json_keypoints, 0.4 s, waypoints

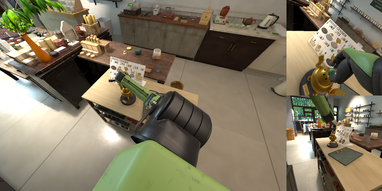R 538 -469 223, 1 -1 -100, 52 -85 1, 29, tips 14 25 124, 24 68 126, 7 69 125, -10 40 66. Base. Head -58 54. Camera 89 -62 866, 31 -50 -81, -85 -53 0
{"arm": {"points": [537.2, -468.7, 343.0, 525.7, -448.6, 222.8, 551.0, -490.0, 223.2], "thumb": [14.4, 25.0, 123.8], "index": [23.6, 68.3, 125.5], "middle": [6.5, 68.9, 125.5], "ring": [-9.8, 40.1, 65.9]}, "base": [0.0, 0.0, 0.000], "head": [-1.012, 0.942]}

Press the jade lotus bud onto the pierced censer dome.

{"arm": {"points": [536.3, -469.5, 350.7, 525.3, -449.4, 230.5, 549.8, -490.9, 231.0], "thumb": [13.7, 24.7, 123.9], "middle": [6.5, 68.9, 125.4], "ring": [-9.9, 40.3, 65.6]}, "head": [-1.009, 0.942]}
